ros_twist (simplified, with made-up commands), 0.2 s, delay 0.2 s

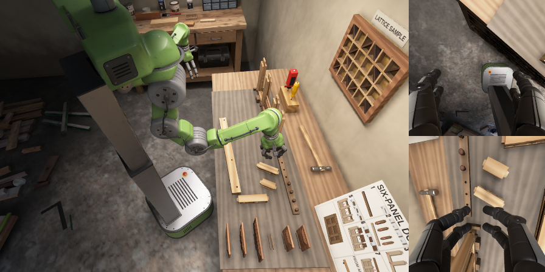R 428 -418 153, 21 -13 -97, -80 55 -25, 22, tips 19 -19 146, 18 19 147, -18 18 147, -18 -18 147. L 426 315 230, 0 0 -100, 0 -100 0, 126, tips 18 74 147, 18 -74 147, -18 -74 147, -18 74 147. Base. Camera -102 -699 989, 31 54 -78, 81 -58 -8

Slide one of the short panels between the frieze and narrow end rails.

right_twist: {linear: {x: -0.106, y: -0.246, z: -0.014}, angular: {x: 0.14, y: 0.20, z: -0.01}}
right_gripper: {position: 0.022}
right_thumb: {thumb_x: 0.000, thumb_y: 0.000, thumb_z: 0.000}
right_index: {index_x: 0.000, index_y: 0.000, index_z: 0.000}
right_middle: {middle_x: 0.000, middle_y: 0.000, middle_z: 0.000}
right_ring: {ring_x: 0.000, ring_y: 0.000, ring_z: 0.000}
left_twist: {linear: {x: 0.000, y: 0.000, z: 0.000}, angular: {x: 0.00, y: 0.00, z: 0.00}}
left_gripper: {position: 0.126}
left_thumb: {thumb_x: 0.000, thumb_y: 0.000, thumb_z: 0.000}
left_index: {index_x: 0.000, index_y: 0.000, index_z: 0.000}
left_middle: {middle_x: 0.000, middle_y: 0.000, middle_z: 0.000}
left_ring: {ring_x: 0.000, ring_y: 0.000, ring_z: 0.000}
cmd_vel: {linear: {x: 0.000, y: 0.000}, angular: {z: 0.00}}
